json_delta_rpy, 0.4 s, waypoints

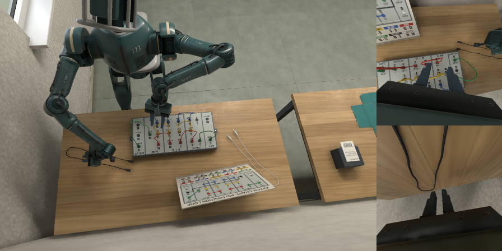R 525 -290 56, -3 -77 -64, 100 -3 -1, 14. L 446 125 273, 47 -16 -87, -35 -94 -1, 38. Base. Camera 811 193 1243, -33 8 -94, 11 99 4

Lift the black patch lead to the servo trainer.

{"right": {"position": {"x": 1.5, "y": -0.1, "z": -43.6}, "rotation": {"roll": 0.4, "pitch": -0.2, "yaw": -3.6}}, "left": {"position": {"x": -0.1, "y": 0.0, "z": 0.0}}}
